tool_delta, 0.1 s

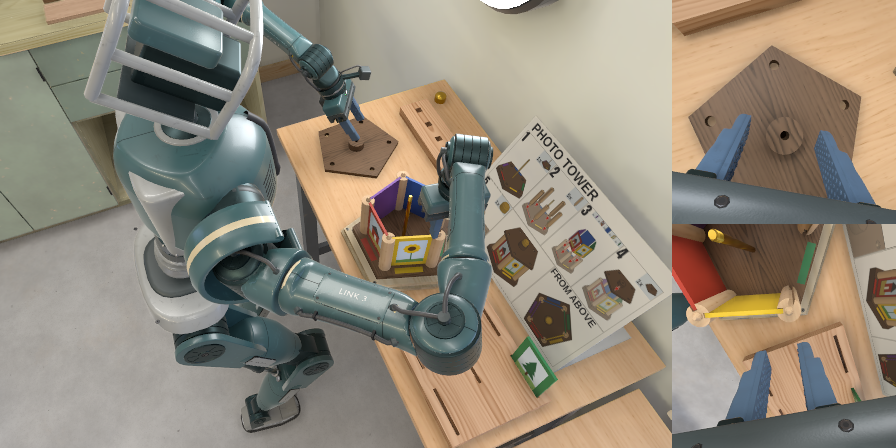R 197 843 551, -3 100 -1, 97 3 23, 26. L 45 974 948, 45 89 -8, -19 1 -98, 59. Base. Camera 1052, -1 83 56, 100 1 0

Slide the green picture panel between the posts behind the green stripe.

R481509504500500532500 L500500500
